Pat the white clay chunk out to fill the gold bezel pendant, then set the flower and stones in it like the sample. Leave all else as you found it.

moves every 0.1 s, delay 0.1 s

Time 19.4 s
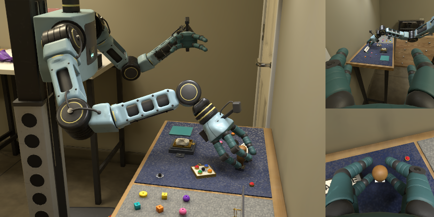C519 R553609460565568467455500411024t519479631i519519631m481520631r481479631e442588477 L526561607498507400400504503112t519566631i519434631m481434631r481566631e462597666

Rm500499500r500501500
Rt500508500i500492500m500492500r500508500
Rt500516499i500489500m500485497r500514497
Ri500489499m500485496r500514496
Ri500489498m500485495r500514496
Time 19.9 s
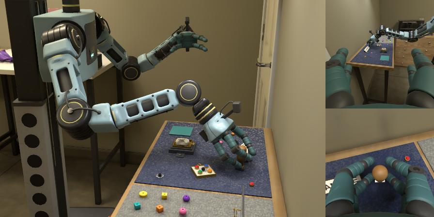C519 R553609460565568467455500411013t519486631i519515631m481516631r481484631e442588477 L526561607498507400400504503112t519566631i519434631m481434631r481566631e462597666

Rm500484493r500515494
hold
hold
hold
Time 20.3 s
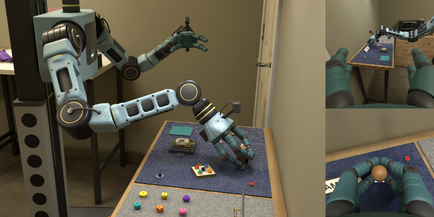C519 R553609460565568467455500411000t519493631i519507630m481512630r481487630e442588477 L526561607498507400400504503112t519566631i519434631m481434631r481566631e462597666

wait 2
R499493501
R498487501
R496478503500498500500
R491473508500497500500
R479474517500495500500
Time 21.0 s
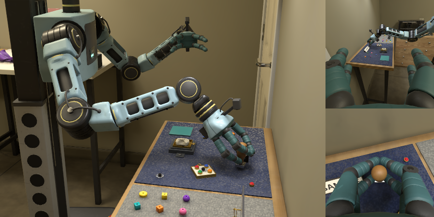C519 R553606460565568467455500411000t519493631i519507630m481512630r481487630e443588476 L526561607498507400400504503112t519566631i519434631m481434631r481566631e462597666

R467479527500493500500
R457487535500492500500e464502491
R452493540500491500500e460505495
R451497542500491500500e459507499
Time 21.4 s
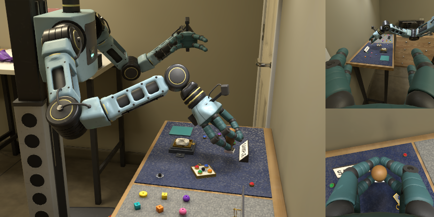C519 R544599467568568471461500408000t519493631i519507630m481512630r481487630e435586473 L526561607498507400400504503112t519566631i519434631m481434631r481566631e462598666

R451499542500491500500e459507502
R451500541500491500500e460507505
R453501539500491501500e461507507
R459503533500493501500
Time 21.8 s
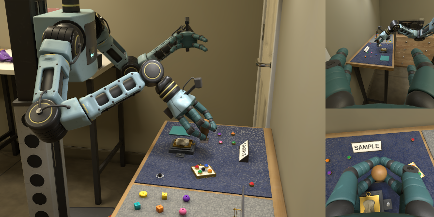C519 R529598481571567478471500404000t519493631i519507630m481512630r481487630e422589473 L526561607498507400400504503112t519566631i519434631m481434631r481566631e462597666

R468503526500494501500
R480503516
hold
hold
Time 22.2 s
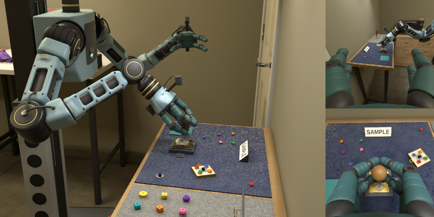C519 R518599490571568483478499402000t519493631i519507630m481512630r481487630e412590476 L526561607498507400400504503112t519566631i519434631m481434631r481566631e462597666

hold
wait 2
R501501499
R504504498501500500500
R505513499
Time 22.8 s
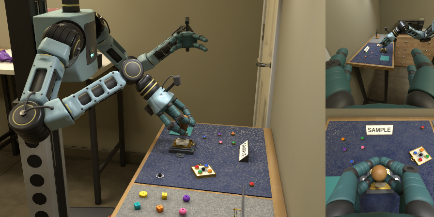C519 R517599491571568484478499402000t519493631i519507630m481512630r481487630e411590476 L526561607498507400400504503112t519566631i519434631m481434631r481566631e462597666

R503520500
R501518500
R500512500
hold
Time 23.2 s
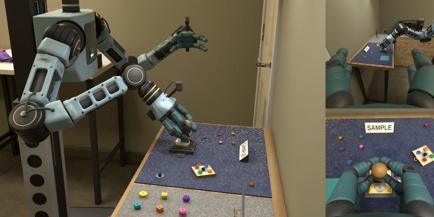C519 R519604490571568484479500402000t519493631i519507630m481512630r481487630e411591477 L526561607498507400400504503112t519566631i519434631m481434631r481566631e462597666

R500504500
R499494500
R497485500
R491484501
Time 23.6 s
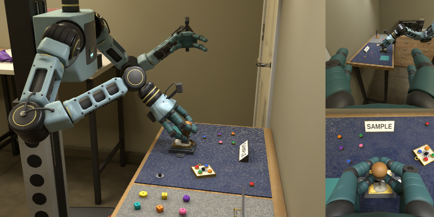C519 R519604490571568484479500402000t519493631i519507630m481512630r481487630e411591477 L526561607498507400400504503112t519566631i519434631m481434631r481566631e462597666

R485490503
R485505504
R490516503
R497516501
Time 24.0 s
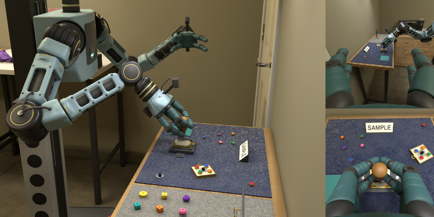C519 R516601491571568485479500402000t519493631i519507630m481512630r481487630e408591477 L526561607498507400400504503112t519566631i519434631m481434631r481566631e462597666

hold
R500506500
R500503499
R499495499
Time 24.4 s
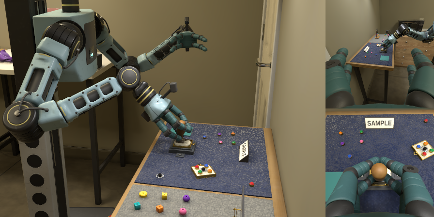C519 R515604491572568484479500402000t519493631i519507630m481512630r481487630e406591478 L526561607498507400400504503112t519566631i519434631m481434631r481566631e462597666

R499488499
R502487499
R505492499
R505505500
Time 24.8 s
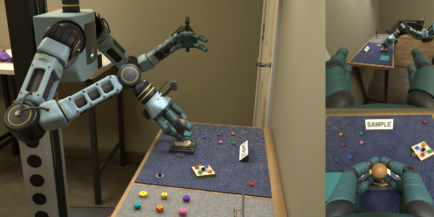C519 R515602491571569485479500402000t519493631i519507630m481512630r481487630e408591477 L526561607498507400400504503112t519566631i519434631m481434631r481566631e462597666

R503516500
R502516500
R500510500
R500507500
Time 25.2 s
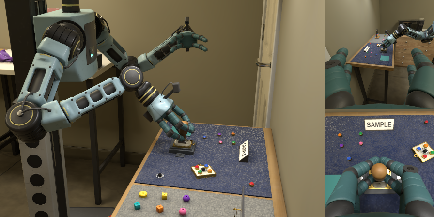C519 R517604491572568484478500402000t519493631i519507630m481512630r481487630e408591477 L526561607498507400400504503112t519566631i519434631m481434631r481566631e462597666

hold
hold
R500504499
R499495499
